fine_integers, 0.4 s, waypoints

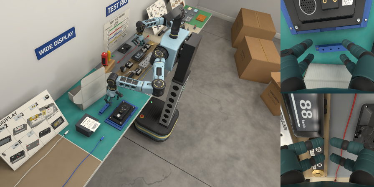R 412 -157 103, 0 0 -100, 100 0 0, 9, tips 19 -13 109, 19 12 109, -19 13 109, -19 -12 109. L 240 569 107, 0 0 -100, 15 99 0, 59, tips 18 37 131, 19 -38 131, -19 -39 131, -19 37 131. Base. Camera -289 1407 1299, 24 -63 -74, -88 -46 11
41198,-15693,10256,22196,22161,31,857,1863,-1252,10902,1857,1225,10891,-1857,1263,10866,-1857,-1212,10935,23955,56880,10681,2311,31307,-28,5892,1845,3739,13110,1857,-3773,13123,-1857,-3864,13134,-1857,3734,13083,0,0,0

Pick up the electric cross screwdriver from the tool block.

41191,-15701,10250,22194,22160,41,850,1863,-1265,10912,1857,1237,10904,-1857,1272,10858,-1857,-1234,10950,24535,55356,22677,11035,29367,-25,5783,1895,3718,13101,1857,-3692,13070,-1857,-3678,13135,-1857,3754,13085,-19,1,1
